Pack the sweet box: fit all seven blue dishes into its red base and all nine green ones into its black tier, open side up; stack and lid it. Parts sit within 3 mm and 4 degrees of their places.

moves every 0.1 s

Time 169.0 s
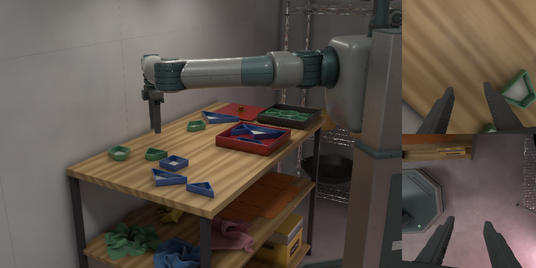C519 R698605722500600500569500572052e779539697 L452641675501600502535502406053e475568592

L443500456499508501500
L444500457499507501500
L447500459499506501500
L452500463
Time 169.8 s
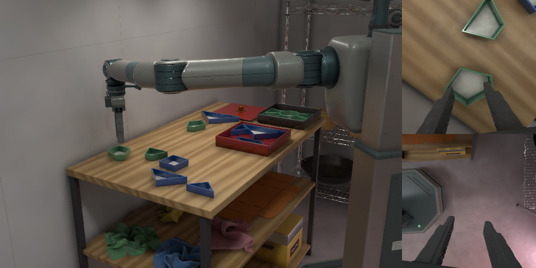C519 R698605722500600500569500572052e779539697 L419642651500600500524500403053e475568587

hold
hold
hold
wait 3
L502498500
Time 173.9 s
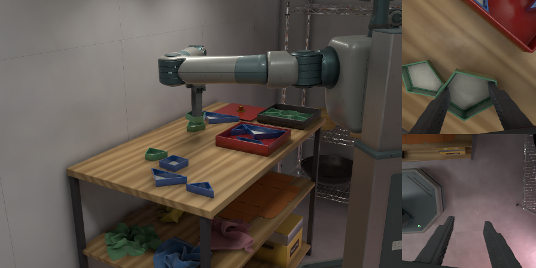C519 R698605722500600500569500572052e779539697 L496638709500600500524500403067e475570623

L575498555e518501574
L574498555e523501575
L574498554e528501575
L574499554501501499500
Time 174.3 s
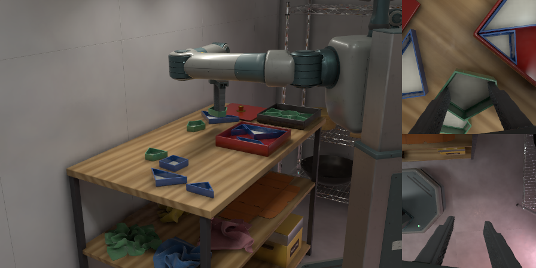C519 R698605723500600500569500572052e779539697 L520637727500600499524500403067e482570648

L574499555
L574499555
L573499555
L573498555
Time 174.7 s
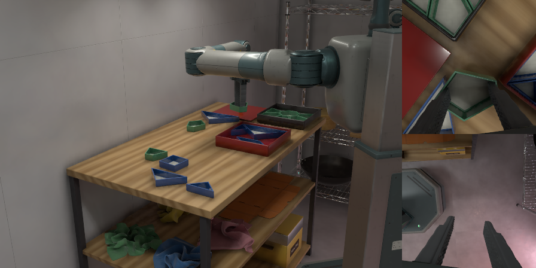C519 R698605723500600500569500572052e779539697 L542637743500600500523500403067e496571671

L573498554
L573498554501501500500e566497563
L572499554
L570499553
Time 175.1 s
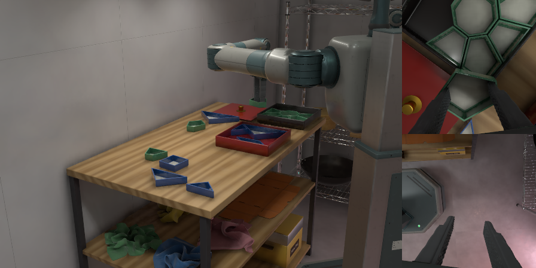C519 R698605723500600500569500572052e779539696 L569638763500600499522499403067e517571692

L566500550
L560502545
L551506539
L543509533
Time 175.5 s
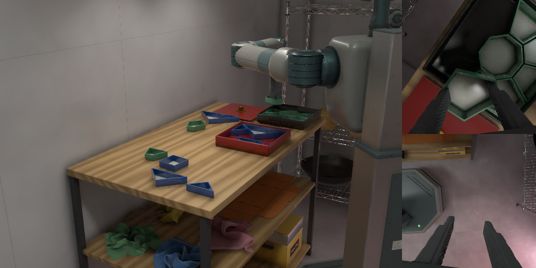C519 R698605723500600500569500572052e779539696 L590639778500600499522499402067e541571705

L533512526
L524512519
L513509511
hold
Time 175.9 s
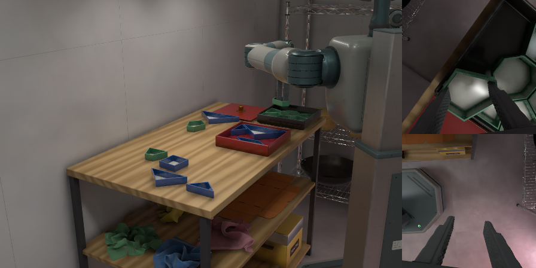C519 R698605723500600500569500572052e779539696 L598643785500600500522500402067e555573710

hold
hold
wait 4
L498498498
hold
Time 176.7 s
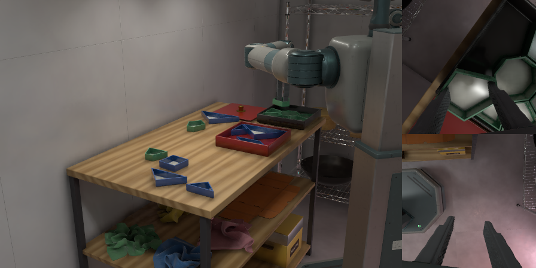C519 R698605723500600500569500572052e779539696 L598643785500600500522500402067e555573710

hold
hold
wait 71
L500501497499501501500
L501504496
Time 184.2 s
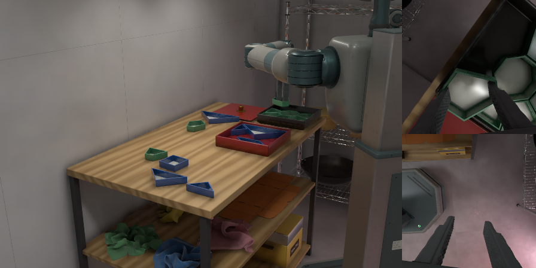C519 R698605723500600500569500572052e779539696 L597643785500600500522500402067e555573710

L501511496
L500517497499501500500
L500521498
L500520499
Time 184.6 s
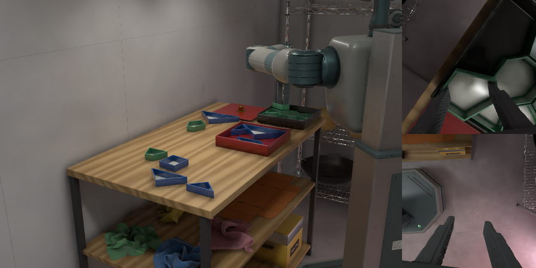C519 R698605723500600500569500572052e779539696 L598648784500600499521499402067e557576710

L500517499
L499513499
L499508499501500500500
L499505499
